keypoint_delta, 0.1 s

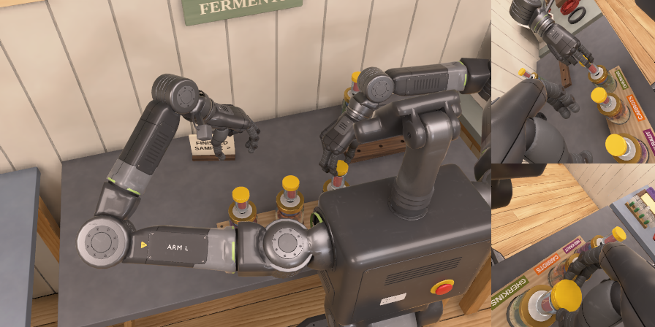R 196 902 784, 2 100 -1, -81 1 -58, 35, tips 15 20 124, 25 70 125, 6 71 125, -10 43 56, -22 42 51. L -58 769 724, 1 100 -1, -92 0 -40, 52, tips 15 -13 124, 24 -80 125, 6 -81 125, -10 -40 66, -22 -39 59. Base. Camera 1134, -4 75 66, 100 5 0

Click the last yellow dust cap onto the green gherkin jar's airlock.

R499501501489500490514499507t502522495i498489497m500490497r500500500l500500500 L500500500504500502495500498t500500500i500500500m500499500r500500500l500500500 B500500500
